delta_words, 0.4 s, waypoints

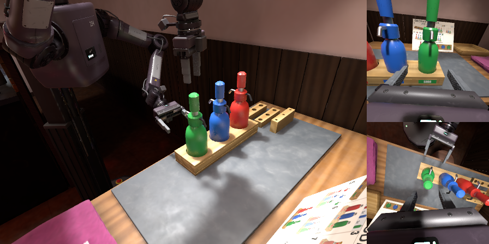R 8 224 623, 1 100 0, 47 0 88, 56. L -53 457 713, 56 21 -80, -82 0 -57, 104. Base. Camera 585, -4 53 85, 100 8 0

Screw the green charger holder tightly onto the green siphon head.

done
